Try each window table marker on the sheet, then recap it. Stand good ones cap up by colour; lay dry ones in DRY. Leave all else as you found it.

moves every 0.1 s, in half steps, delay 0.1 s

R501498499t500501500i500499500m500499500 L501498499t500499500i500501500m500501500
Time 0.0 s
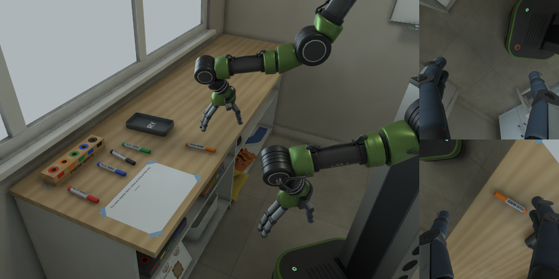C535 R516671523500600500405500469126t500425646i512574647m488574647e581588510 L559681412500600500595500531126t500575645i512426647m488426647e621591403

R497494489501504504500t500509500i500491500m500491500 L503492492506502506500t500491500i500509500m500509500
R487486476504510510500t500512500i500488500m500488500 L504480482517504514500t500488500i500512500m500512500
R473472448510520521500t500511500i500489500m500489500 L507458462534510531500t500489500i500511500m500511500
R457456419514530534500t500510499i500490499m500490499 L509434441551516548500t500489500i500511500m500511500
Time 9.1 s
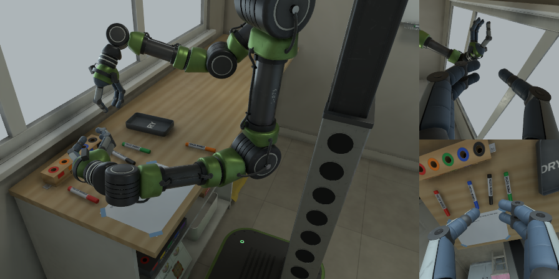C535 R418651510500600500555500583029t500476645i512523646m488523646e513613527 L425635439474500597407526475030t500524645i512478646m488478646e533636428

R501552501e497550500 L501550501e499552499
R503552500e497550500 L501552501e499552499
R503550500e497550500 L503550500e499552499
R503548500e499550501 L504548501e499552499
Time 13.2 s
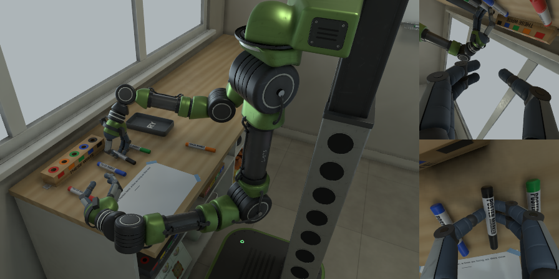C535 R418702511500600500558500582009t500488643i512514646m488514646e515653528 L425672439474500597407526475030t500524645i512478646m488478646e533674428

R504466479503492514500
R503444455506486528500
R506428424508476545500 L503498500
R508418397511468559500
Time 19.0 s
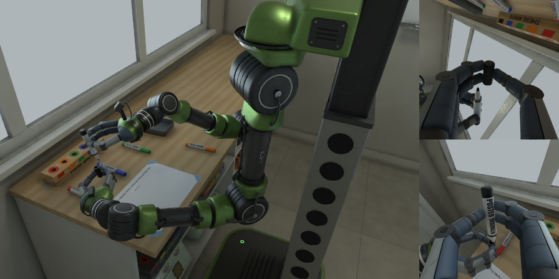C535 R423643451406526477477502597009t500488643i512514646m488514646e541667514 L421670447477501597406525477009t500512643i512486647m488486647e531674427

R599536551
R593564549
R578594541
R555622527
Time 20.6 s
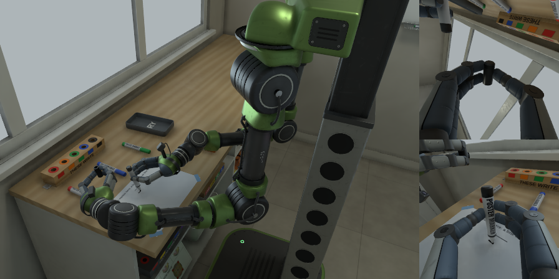C535 R444687466406525477477502597009t500487643i512513645m488514645e573674528 L421670447477501597406525477009t500512644i512486647m488486647e531674427

R515502530
R514502526
R511502520
hold
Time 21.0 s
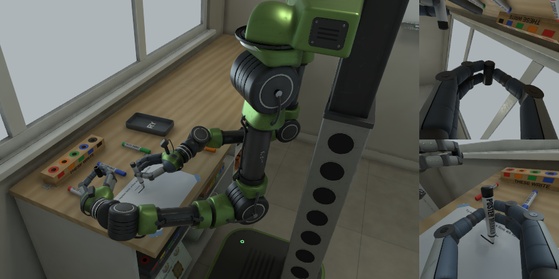C535 R446687470406525477477502597009t500487643i512513645m488514645e576674529 L421670447477501597406525477009t500512644i512486647m488486647e531674427

hold
Rt500536477i500464476
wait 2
R503492500
R503476500 Lt500463474i500538475m500538475
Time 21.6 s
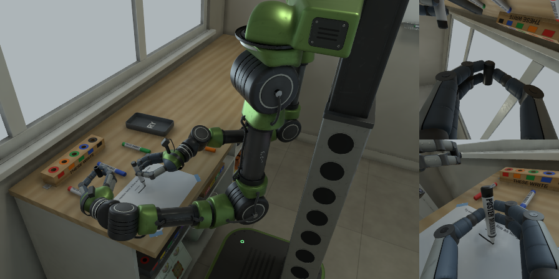C535 R447687471406526477477502597009t500487643i512513645m488514645e576674529 L421670447477501597406525477009t500512644i512486647m488486647e531674427

R503442500
R501408501499500501500
R499376499
R494360494
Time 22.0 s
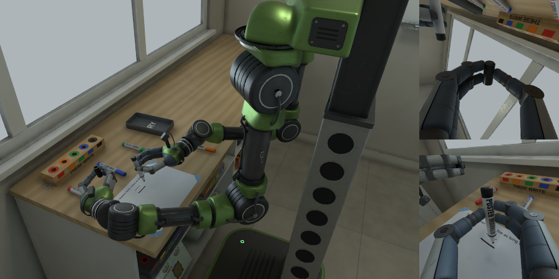C535 R447676471406525477477502597009t500487643i512513645m488514645e575674529 L421670447477501597406525477009t500513644i512487646m488487646e531674427

R479356484
R465368473
R445392459500500503500
R432418446
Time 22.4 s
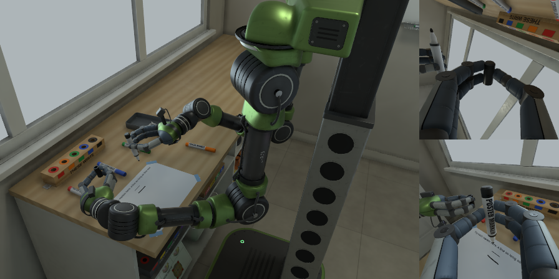C535 R442652468406525477477502597009t500487643i512513645m488514645e562674524 L421670447477501597406525477009t500513644i512487646m488487646e531674427

R424446440
R423466439
R427480443
R435490449
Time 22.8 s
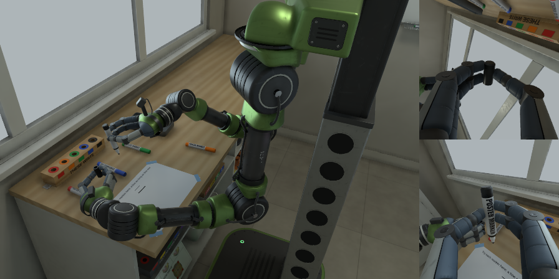C535 R428643457406524477477502597009t500487643i512513645m488514645e546669516 L421670447477501597406525477009t500513644i512487646m488487646e531674427

R445496456
R454502462
R468508473t500536478m500464477
R480514483
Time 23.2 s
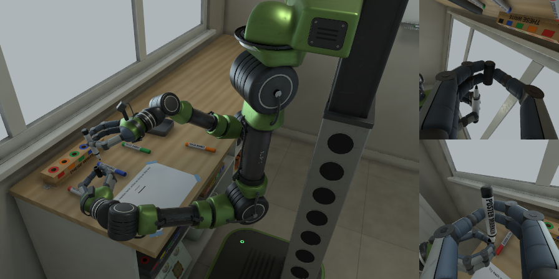C535 R418643449406524477477502597009t500487643i512513645m488514645e537665512 L421670447477501597406525477009t500513644i512487646m488487646e531674427

R494514491
R500510497
hold
hold
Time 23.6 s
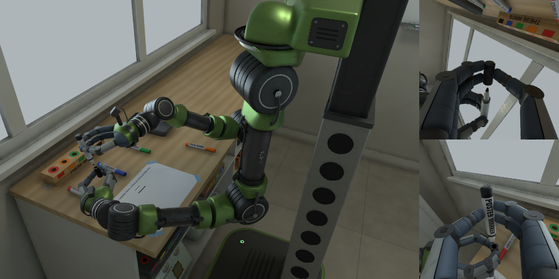C535 R416645447406524477477502597009t500486644i512513645m488513645e537665511 L421670447477501597406525477009t500513644i512487646m488487646e531674427

hold
R504500501 Lt500463475i500538475
R504502504500500497500
R504506504
R506510506
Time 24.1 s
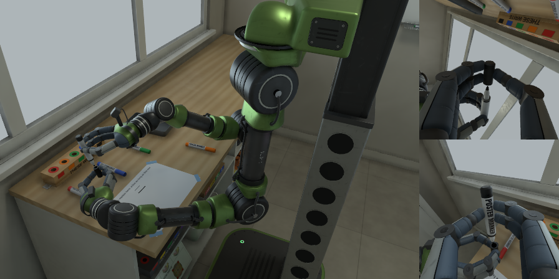C535 R417646447406525477477502597009t500486644i512513645m488513645e537665511 L421670447477501597406525477009t500513644i512487646m488487646e531674427

R507518504
R510526504
R511532503
R511534503
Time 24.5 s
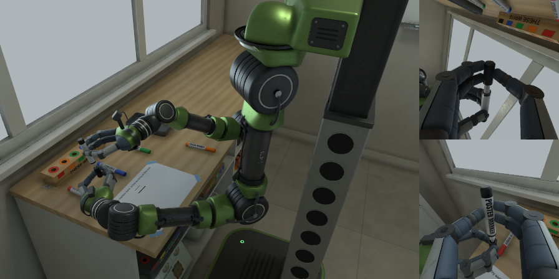C535 R418651448406526477477502597009t500486644i512513645m488513645e539666512 L421670447477501597406525477009t500513644i512487646m488487646e531674427

R511532503500500497500
R511532503 L503500500503500500500
R511530503501500496500 L503498500504498501500
R513536501 L501496501
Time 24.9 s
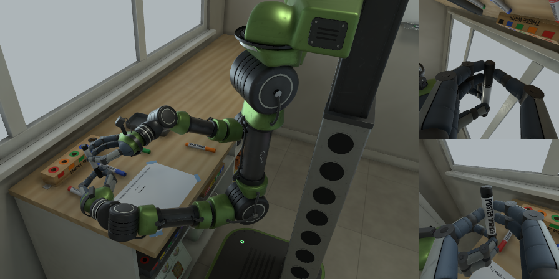C535 R419655448406526477477502597009t500486644i512513645m488513645e541667513 L421672447477500597406526477009t500513644i512487646m488487646e532674427

R513536501501500493500 L500490500504498501500
R513538501t500540469i500468481m500468481 Lt500460469i500536478m500536478
R511534503 L499484499504500501500
L497482500
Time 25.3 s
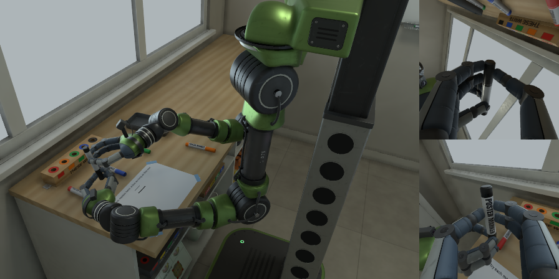C535 R419657448406527477477503597009t500487643i512513645m488513645e542668514 L422673448476499597406526477009t500512643i512487646m488486647e532674427

R510530501
hold
L496478499503498503500
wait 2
R510522501
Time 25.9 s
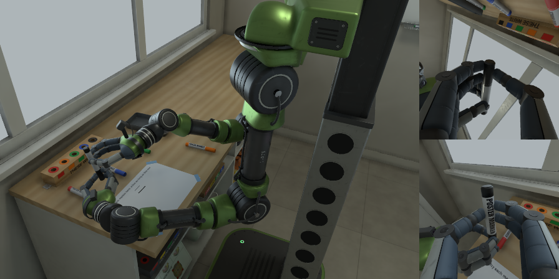C535 R419657448406527478477503597009t500488643i512514645m488514645e542668514 L422673448476499597406526477009t500512643i512486646m488486647e533674427

R507514501501498496500 L497478500500500503500
R503502500501498499500
R500492500500500500500t500531480i500474487m500474487 L499478499499502501500
R500486500501500501500t500512495i500490497m500490497 L499482499497502500500
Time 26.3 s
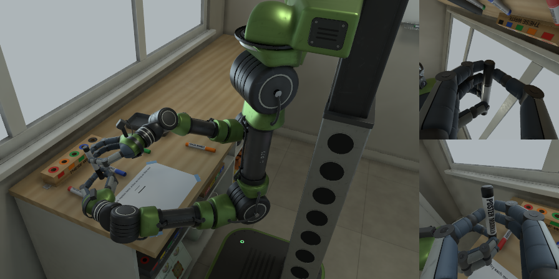C535 R419656448406526477477502597009t500488643i512514645m488514645e542667513 L421672448476500597406526477009t500512643i512486647m488486647e532674427

R500486500t500499500i500501500m500501500
R503490500t500498500i500502500m500502500
R508494503499500501500t500497500i500503500m500503500 L501496501500500500500
R523494509499500499500t500497500i500503500m500503500 L499498513507500490500
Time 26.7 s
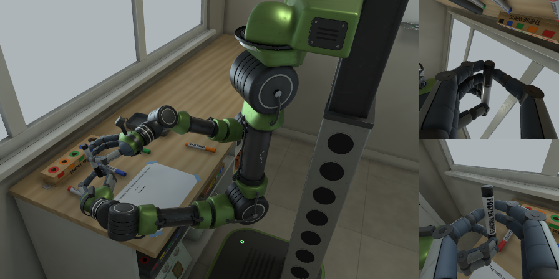C535 R419654448406526477477502597016t500484644i512517646m488517646e541667513 L421670447477500597406526477009t500512643i512486647m488486647e531674427

R541494519499502496500t500493501i500505500m500506500 L494498525516498479500
R562504540500506486500i500505500 L486496551534496458500
R579516563500510477500t500495501 L478494572550494439500
R589532587500514466500 L473494589563494424500t500461471
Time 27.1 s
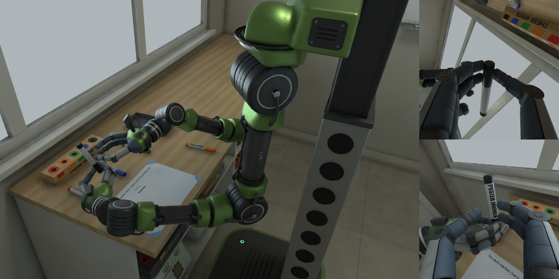C535 R428655454408533480480504598027t500478645i512522646m488522646e549670517 L418670455474488596415549483009t500512643i512486647m488486647e531674427

R593542602499518459500 L470494597567494417500
R594550609499520453500t500499501 L470492600570494414500
R594552612499520450500 L468492602571492413500
R594554612499520450500 L468490602571492410500
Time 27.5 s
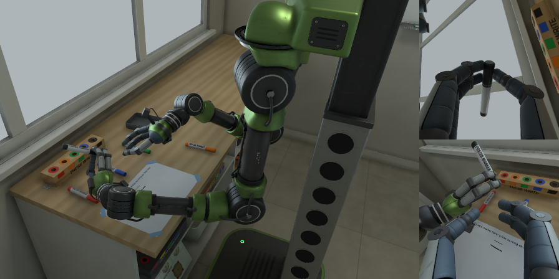C535 R444664473418556489492508599029t500476645i512522646m488522646e561673524 L412668472458466585451586510009t500512643i512486647m488486647e530674427

R594554612499520450500 L470490603571494410500
R594554612500520452500i500501501 L470488603571494413500
R593554614500520452500 L470488603571494413500
R593554614499520450500 L471488602571494413500
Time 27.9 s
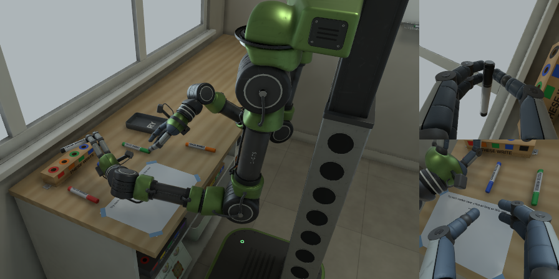C535 R461674493436577497506509599030t500476646i512523647m488522646e571674528 L406666490435461566498587549009t500512643i512486647m488486647e527674428

R591556612500522449500 L470488600571494410500
R591556612500522449500 L468486602571494410500
R591556612502520451500 L468484602571494413500
R589554609500518452500 L470486597568494415500
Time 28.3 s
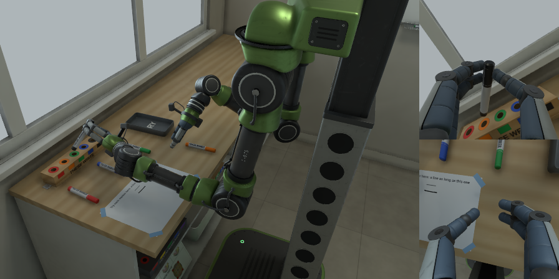C535 R477684513462592503521505598030t500476646i512523647m488522646e578674529 L399664507416477548533548581009t500512643i512486647m488486647e519674432

R583550601500518455500 L473486589563494421500
R567540580500514463500 L480490568550496437500
R549530558500510475500 L487492547536498456500
R527516533500506486500 L493496524520498477500
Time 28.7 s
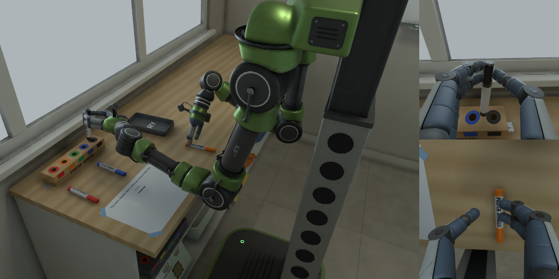C535 R490692528484599505530500595030t500476646i512523647m488522646e581674527 L394663521409498542541504591009t500512643i512486647m488486647e512672438

hold
hold
R501500499501500499500
hold
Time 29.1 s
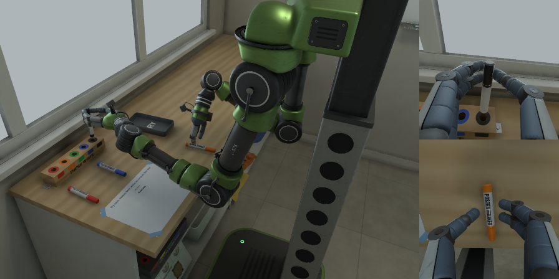C535 R492693530487599506531499595030t500476646i512523647m488522646e581674527 L394663522409500541541499591009t500512643i512486647m488486647e511671439

hold
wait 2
L500498497
R499500499
hold
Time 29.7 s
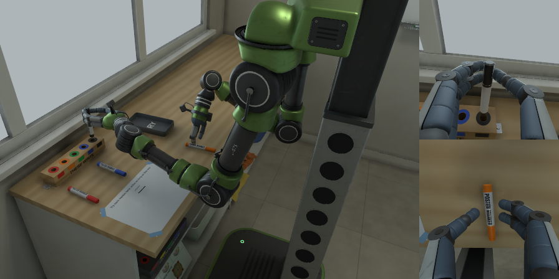C535 R491693530487599506531498595030t500476646i512523647m488522646e580674527 L394663522409500541541499591009t500512643i512486647m488486647e511671439

hold
hold
R503508500497500494500 L501500499
R501518501493500487500 L501504499
R501532501490502482500 L500512500501500499500
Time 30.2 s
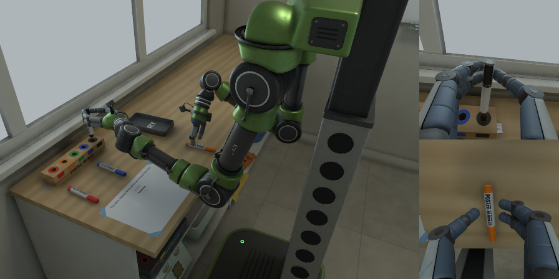C535 R491694530489599505531499595030t500476646i512523647m488522646e579674528 L394663522409500541541499591009t500512643i512486647m488486647e511671439

R500538500492502480500 L501520501
R500534500494500486500 L501522501
R500524500t500505500i500495500m500497501 L503520500
R503514500499500499500i500494500m500496501 L501516499
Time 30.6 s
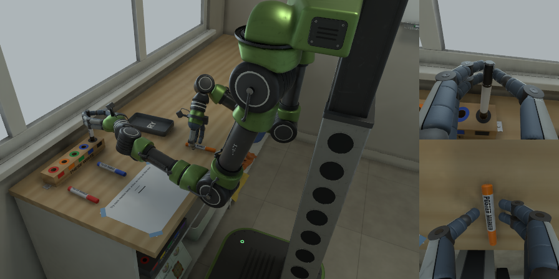C535 R491700530500600500531500595029t500476646i512523647m488522646e576674528 L393666522409501541541498591009t500512643i512486647m488486647e511672439

Rt500506500i500494500 L501510499
R503504500t500506500i500494500m500494500
Rt500506500i500494500m500494500
Rt500506500i500494500m500494500
